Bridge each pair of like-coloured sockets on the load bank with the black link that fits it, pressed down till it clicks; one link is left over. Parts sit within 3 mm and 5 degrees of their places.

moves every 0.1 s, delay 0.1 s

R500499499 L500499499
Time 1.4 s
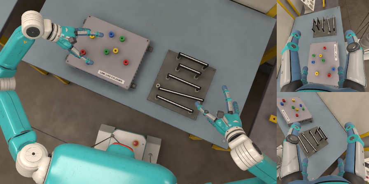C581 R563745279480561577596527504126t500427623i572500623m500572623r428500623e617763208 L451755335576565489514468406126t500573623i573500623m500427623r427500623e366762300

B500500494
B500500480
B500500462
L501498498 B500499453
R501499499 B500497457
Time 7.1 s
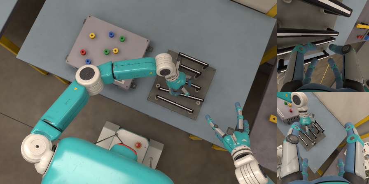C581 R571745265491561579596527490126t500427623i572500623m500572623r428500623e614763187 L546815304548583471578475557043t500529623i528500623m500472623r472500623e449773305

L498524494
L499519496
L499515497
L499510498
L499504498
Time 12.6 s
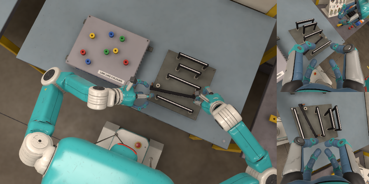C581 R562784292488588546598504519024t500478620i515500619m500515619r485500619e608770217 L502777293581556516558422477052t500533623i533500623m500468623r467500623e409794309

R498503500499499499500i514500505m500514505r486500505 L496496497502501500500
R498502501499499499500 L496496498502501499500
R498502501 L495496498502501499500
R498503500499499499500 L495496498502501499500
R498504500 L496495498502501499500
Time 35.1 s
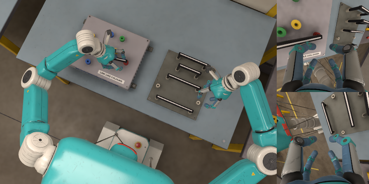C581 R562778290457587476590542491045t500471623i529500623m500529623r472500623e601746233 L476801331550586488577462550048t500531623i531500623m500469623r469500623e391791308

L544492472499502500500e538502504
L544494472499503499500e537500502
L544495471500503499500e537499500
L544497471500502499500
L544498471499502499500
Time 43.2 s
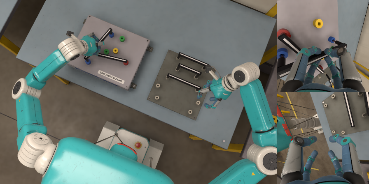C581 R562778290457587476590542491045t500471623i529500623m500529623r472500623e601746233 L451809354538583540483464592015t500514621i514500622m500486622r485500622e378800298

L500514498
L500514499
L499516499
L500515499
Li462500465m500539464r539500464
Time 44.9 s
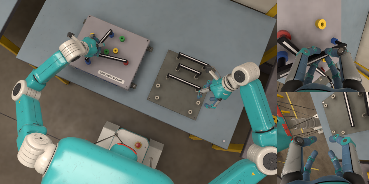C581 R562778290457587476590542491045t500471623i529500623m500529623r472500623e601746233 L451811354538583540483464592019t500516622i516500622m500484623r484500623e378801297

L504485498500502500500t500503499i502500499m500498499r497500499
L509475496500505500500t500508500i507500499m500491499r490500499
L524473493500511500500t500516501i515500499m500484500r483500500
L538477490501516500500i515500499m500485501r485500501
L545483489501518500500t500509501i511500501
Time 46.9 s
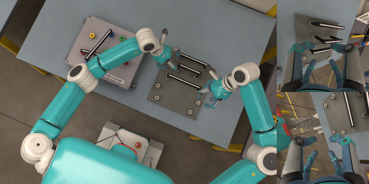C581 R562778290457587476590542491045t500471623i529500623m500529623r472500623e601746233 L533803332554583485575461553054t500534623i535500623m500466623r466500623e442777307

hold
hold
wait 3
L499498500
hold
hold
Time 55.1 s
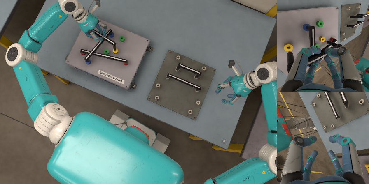C581 R580778294455587482588541478045t500471623i529500623m500529623r472500623e611746233 L456798360549582469587458526015t500515621i515500622m500486622r487500622e380778330

L500507500
L500506499
L499506499
L499506499
L499508500
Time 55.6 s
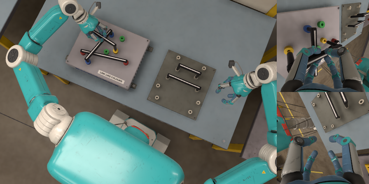C581 R580778294455587482588541478045t500471623i529500623m500529623r472500623e611746233 L456802361550581470586455524015t500515621i515500622m500486622r487500622e379781328

L500510499
L500512499
L500514499
L499515499
L499515500
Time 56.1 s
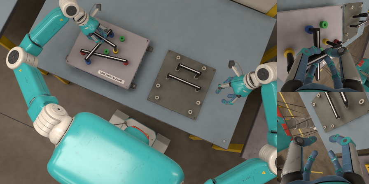C581 R580778294455587482588541478045t500471623i529500623m500529623r472500623e611746233 L456806360551581470586455524015t500515621i515500622m500486622r486500622e379783327

L500514500t500473480m500538465r538500464
hold
L500508500
L500502500
L500499500
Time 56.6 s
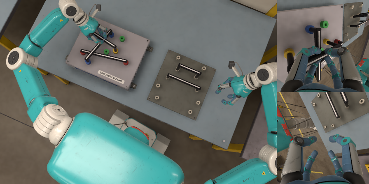C581 R580778293455587482588541478045t500471623i529500623m500529623r472500623e611746233 L456807360551580470586454524016t500515621i515500622m500486622r486500622e379783327

L500497500
L500497499
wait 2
L500499499t500485492i476500486m500523486r523500485
Lt500501500i499500500m500501500r501500500
L500498499t500502500i501500500m500499500r499500500
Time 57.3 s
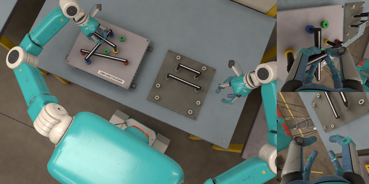C581 R580778294455587482588541478045t500471623i529500623m500529623r472500623e611746233 L456807361551581470586455524016t500516621i516500622m500486622r486500622e379782327

L501496499t500503500i502500499m500498499r497500500
L503487498t500503500i502500499m500498499r497500499
L508477497t500508501i508500500m500491500r488500500
L521474493500498500500t500511501i514500500m500485500r485500500
L535477488500497501500i511500501r487500501
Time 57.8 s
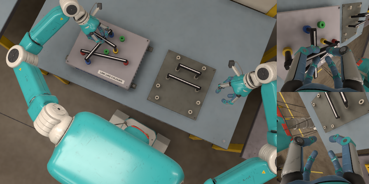C581 R580778294455587482588541478045t500471623i529500623m500529623r472500623e611746233 L457801360551581470586455524026t500521621i520500622m500481622r482500622e380780329

L543482485500498501500t500506501m500492500e530501516
L546485484500498501500t500503501
L548488484500497501500m500500501
L548490484500497501500i501500500
L547492484500497501500t500501500
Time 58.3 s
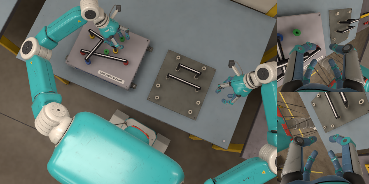C581 R580778294455587482588541478045t500471623i529500623m500529623r472500623e611746233 L480792352550582472586457528049t500531623i531500623m500468623r469500623e395779337

L548493484500497501500
L548494483500497500500
L549495483500497500500
L549497484500497501500e544500502
L548498484500497501500
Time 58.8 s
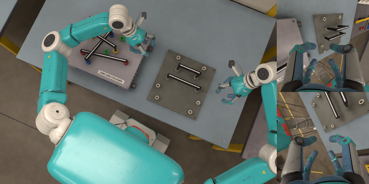C581 R580778294455587482588541478045t500471623i529500623m500529623r472500623e611746233 L507789343550582474585459533049t500531623i531500623m500469623r469500623e417778342

L548500484
L548501484500498500500
L548502483500497501500
L548504483501496501500
L547508485501497500500
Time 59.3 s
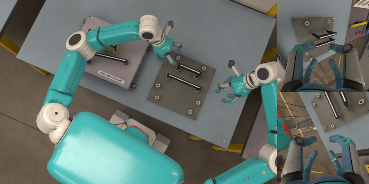C581 R580778294455587482588541478045t500471623i529500623m500529623r472500623e611746233 L534790334549583476584461537049t500531623i531500623m500469623r469500623e441775339

L543512486500498500500
L533517488500498500500
L522519492500498500500
L510512496
L502503498
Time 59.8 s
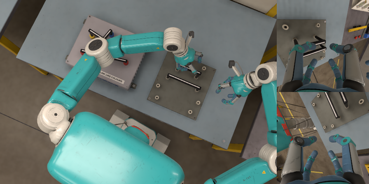C581 R580778294455587482588541478045t500471623i529500623m500529623r472500623e611746233 L555799327549584478583462541049t500531623i531500623m500469623r469500623e459775332

hold
hold
hold
L500499500
L500505500t500495500i495500500m500506500r505500500
L500515499
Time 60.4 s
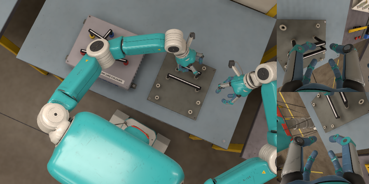C581 R580778294455587482588541478045t500471623i529500623m500529623r472500623e611746233 L555800327550584478583462541049t500531623i531500623m500469623r469500623e459775332

L500523499i495500500m500506500r505500500
L500526499t500495500i494500500m500506500r505500500
L499523499i495500500m500506500r505500500e498515495
L499517499t500495500i494500500m500506500r505500500e499512495
L499510499t500495500i494500500m500506500r505500500
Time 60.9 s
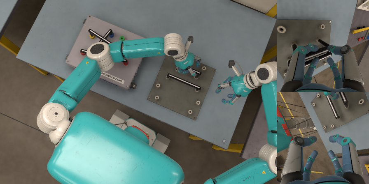C581 R580778294455587482588541478045t500471623i529500623m500529623r472500623e611746233 L555812327549584478583462541034t500524623i524500623m500477624r476500623e458781330

Lt500495500i494500500m500506500r505500500
Lt500495500i494500500m500506500r505500500
Lt500495500i494500500m500506499r505500500
Lt500495500i499500499m500501499r505500500
Lt500494497i489500495m500512495r509500496
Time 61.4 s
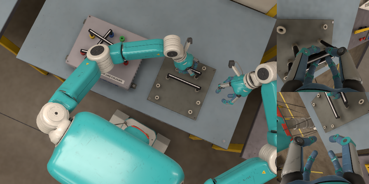C581 R580778294455587482588541478045t500471623i529500623m500529623r472500623e611746233 L555815327550584478583462541021t500517624i518500624m500483624r482500624e457783329

Lt500482489i472500482m500529481r526500483
Lt500473479i460500467m500541465r538500467
Lt500471477i459500462m500542460r539500463
Li460500463r539500464
Lt500473479
Li461500464m500541462
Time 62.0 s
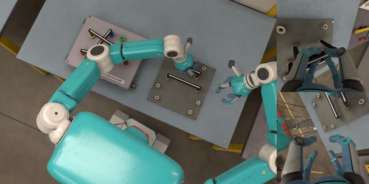C581 R580778294455587482588541478045t500471623i529500623m500529623r472500623e611746233 L555815327549584478583462541015t500514621i514500622m500486623r485500622e457783329

L500498500
L500498501
hold
L499498500501499500500
hold
hold
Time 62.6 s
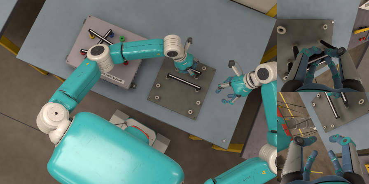C581 R580778294455587482588541478045t500471623i529500623m500529623r472500623e611746233 L555815327549584478583462541015t500514621i514500622m500486623r485500622e458783329

L499487501
L496476502501498500500
L486468506501494500500
L474465510500490500500
L466463513500488500500
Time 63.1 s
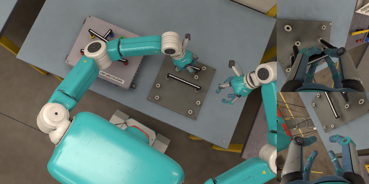C581 R580778294455587482588541478045t500471623i529500623m500529623r472500623e611746233 L551805329551584482580462546015t500514621i514500622m500486623r485500622e455780332

L463464514500486500500
L461466514500485500500e469494513
L460468515500485500500
L459469515500486500500
L458470515500485500500
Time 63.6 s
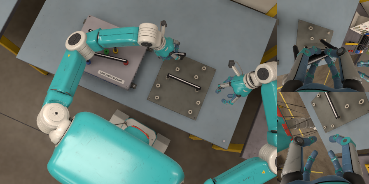C581 R580778294455587482588541478045t500471623i529500623m500529623r472500623e611746233 L531787338554584496564461566015t500514621i514500622m500486623r485500622e438775340

L457472514500485500500
L456474514500485500500t500474480i461499465m500541461r539499463
L455476514500484500500
L454478514499484500500e465494500
L452482514500484500500
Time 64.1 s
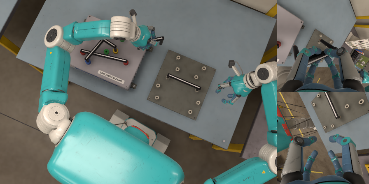C581 R580778294455587482588541478045t500471623i529500623m500529623r472500623e611746233 L507773348554583512542461582015t500514621i514500622m500486623r485500622e420769344

L451487514500484500500
L451495514500484500500
L452503513500484500500
L456516511500484500500
L462528509500486500500i461499465r539499463
